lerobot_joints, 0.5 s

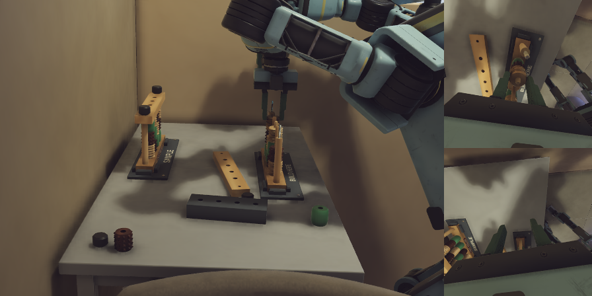R joints 138 3 -100 55 -70 93 -89, 606 -20 221, 0 1 -100, -65 -76 -1, 50. L joints -30 141 64 117 108 -75 21, 445 169 144, 0 0 -100, -75 -66 0, 34. Torso joints 367. Base. Camera -374 1301 504, 63 -71 -31, -74 -67 3
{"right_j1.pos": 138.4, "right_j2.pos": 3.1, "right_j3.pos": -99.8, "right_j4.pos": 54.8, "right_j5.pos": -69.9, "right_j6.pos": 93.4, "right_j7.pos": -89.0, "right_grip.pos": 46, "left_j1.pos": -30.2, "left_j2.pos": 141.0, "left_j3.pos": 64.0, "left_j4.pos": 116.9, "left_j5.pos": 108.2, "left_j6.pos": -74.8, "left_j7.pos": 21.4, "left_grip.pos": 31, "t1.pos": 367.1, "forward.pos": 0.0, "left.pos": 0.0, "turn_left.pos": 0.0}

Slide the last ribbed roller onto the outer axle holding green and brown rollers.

{"right_j1.pos": 138.4, "right_j2.pos": 3.1, "right_j3.pos": -99.8, "right_j4.pos": 54.8, "right_j5.pos": -69.9, "right_j6.pos": 93.4, "right_j7.pos": -89.0, "right_grip.pos": 46, "left_j1.pos": -30.5, "left_j2.pos": 141.0, "left_j3.pos": 63.8, "left_j4.pos": 117.1, "left_j5.pos": 107.8, "left_j6.pos": -74.4, "left_j7.pos": 21.5, "left_grip.pos": 43, "t1.pos": 367.1, "forward.pos": -0.1, "left.pos": -0.3, "turn_left.pos": 0.0}
